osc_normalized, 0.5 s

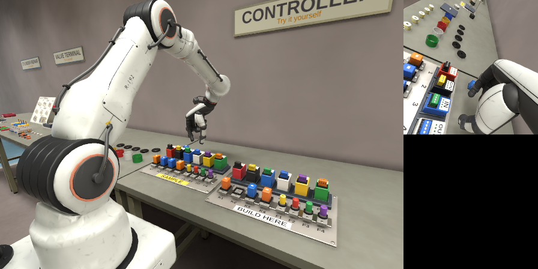R 699 167 858, -1 -1 -100, 30 95 -1, 28, tips 21 32 177, 22 101 178, 9 62 105, -14 57 94, -30 55 85. Base. Camera -85 -353 1150, 82 51 -28, 52 -85 -4

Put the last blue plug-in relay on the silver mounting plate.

[0.304, 0.577, -0.191, 0.001, 0.000, 0.165, 0.58, 0.000, 0.000, 0.000, 0.000, 0.000, 0.000, 0.000, 0.000, 0.000, 0.000, 0.000, 0.000, 0.000, 0.000, 0.000, 0.000, 0.000, 0.000]
